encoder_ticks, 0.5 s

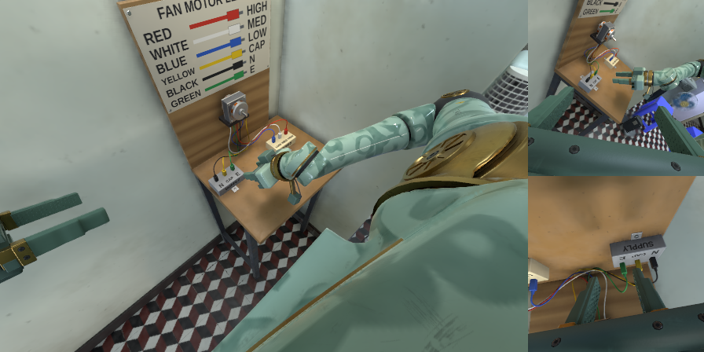R joints 28 75 -55 137 23 -65 93, 444 -289 90, 73 8 -68, -10 100 1, 45. L joints 41 29 -22 125 -120 86 -26, 445 42 285, 13 -92 -38, -88 -28 38, 110. Torso joints 254. Base. Camera 155 -51 557, 43 -42 -80, -69 -72 0
2371,2897,1419,3604,2314,1305,3103,45,2518,2381,1795,3466,681,3022,1755,110,254,0,0,2048

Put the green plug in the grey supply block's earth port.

2367,2903,1422,3615,2314,1290,3118,45,2519,2381,1794,3467,681,3022,1755,110,254,0,0,2048
